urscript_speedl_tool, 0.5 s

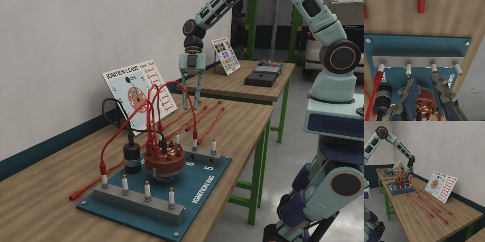R 32 314 996, -5 89 -45, 99 1 -10, 24. Base. Camera 1328, 0 36 93, 100 0 0

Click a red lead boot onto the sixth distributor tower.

speedl(in_tool([0.000, 0.000, 0.000, 0.00, 0.00, 0.00]), a=5)
rq_move(211)
set_base([0.009, -0.094, 0.000])
